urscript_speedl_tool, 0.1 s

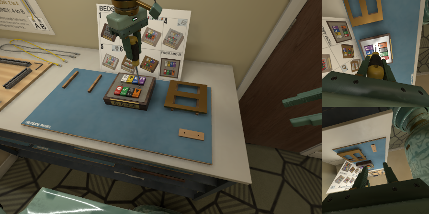R 296 252 184, -69 71 15, -20 1 -98, 44. L -90 256 433, -1 100 2, -59 1 -81, 33. Base. Head 12 52. Camera 473, 0 79 62, 100 0 0

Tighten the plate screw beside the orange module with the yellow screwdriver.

speedl(in_tool([0.000, 0.000, 0.000, 0.00, 0.00, 0.00]), a=5) # right
rq_move(154) # right
speedl(in_tool([-0.001, -0.005, 0.005, 0.00, 0.00, 0.00]), a=5) # left
rq_move(209) # left
set_base([0.000, 0.000, 0.00])
set_head([0.00, 0.00])
